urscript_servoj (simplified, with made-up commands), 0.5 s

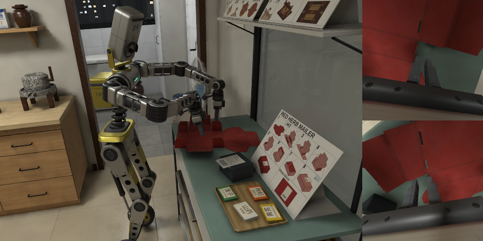R joints 81 38 -91 105 70 -77 69, 472 -121 107, 23 7 -97, 0 100 7, 19. L joints 87 20 -105 58 102 -77 37, 553 136 80, -8 -6 -100, -1 100 -6, 10. Torso joints 463. Base. Camera 511 -1474 754, -10 92 -39, 99 9 -6
right: servoj([1.4065, 0.6670, -1.5887, 1.8256, 1.2226, -1.3378, 1.1994])
right: rq_move(211)
left: servoj([1.5245, 0.3417, -1.8309, 1.0096, 1.7785, -1.3402, 0.6388])
left: rq_move(232)
set_torso([0.463])
set_base([0.000, 0.000, 0.0000])

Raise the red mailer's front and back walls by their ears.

right: servoj([1.3015, 0.6834, -1.7494, 2.3540, 0.6891, -1.5388, 1.7371])
right: rq_move(174)
left: servoj([1.5099, 0.1901, -1.8236, 0.7756, 1.8161, -1.4629, 0.5635])
left: rq_move(174)
set_base([0.000, 0.000, 0.0001])
